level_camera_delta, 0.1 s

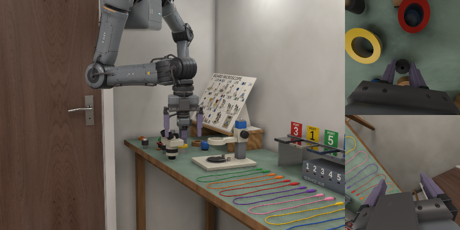R 33 280 1373, 0 100 0, -100 0 -7, 94. L 53 492 2198, 0 100 0, -17 0 99, 36. Base. Camera 528, 0 16 99, 100 0 0

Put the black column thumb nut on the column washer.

R500500500 L521467490500501500464 B500500500
